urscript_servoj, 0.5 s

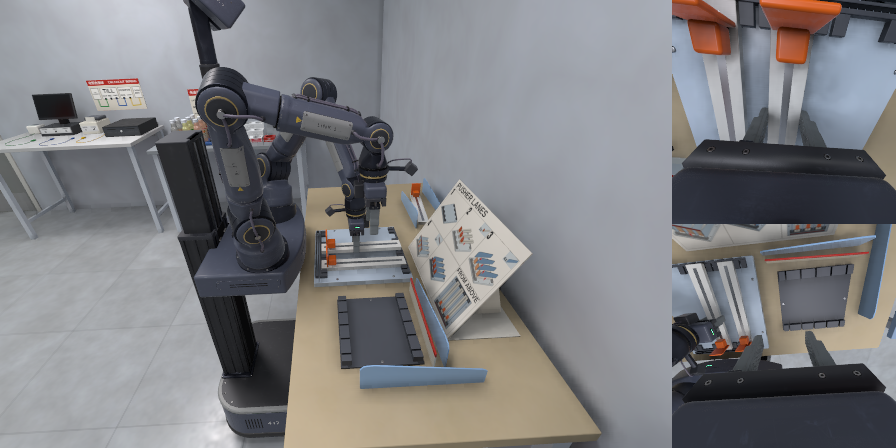R joints -21 5 -18 105 -20 73 9, 380 -261 1092, 0 0 -100, 0 -100 0, 60. L joints -42 50 -7 110 -20 34 54, 358 -25 867, 0 0 -100, -1 100 0, 43. Torso joints 537. Base. Camera 281 -960 1500, 1 86 -50, 100 -3 -4
servoj([-0.3651, 0.0786, -0.3101, 1.8312, -0.3417, 1.2743, 0.1593]) # right
rq_move(116) # right
servoj([-0.7253, 0.8740, -0.1253, 1.9225, -0.3408, 0.5892, 0.9502]) # left
rq_move(155) # left
set_torso([0.537])
set_base([0.000, 0.000, 0.0000])

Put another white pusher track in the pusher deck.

servoj([-0.7225, 0.8874, -0.1281, 1.9232, -0.3429, 0.5746, 0.9500]) # left
rq_move(183) # left
set_base([0.000, 0.000, -0.0002])
